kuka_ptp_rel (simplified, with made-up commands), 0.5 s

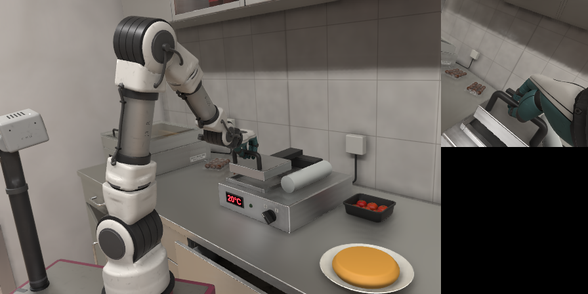R joints -84 -11 -99 137 -5 -23 0, 785 -221 195, 48 2 -88, 86 -22 46, 0, tips 18 43 123, 24 54 126, 4 46 122, -12 47 122. Camera -382 -629 551, 89 38 -25, 37 -92 -9

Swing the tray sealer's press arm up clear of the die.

PTP_REL {A1 16.60, A2 -0.61, A3 17.54, A4 -10.71, A5 -1.51, A6 13.82, A7 2.06}
GRIP(0.4)
SET_thumb({thumb_x 1.3, thumb_y 5.4, thumb_z -4.5})
SET_index({index_x 0.0, index_y -2.8, index_z -1.7})
SET_middle({middle_x 0.9, middle_y -2.0, middle_z -1.1})
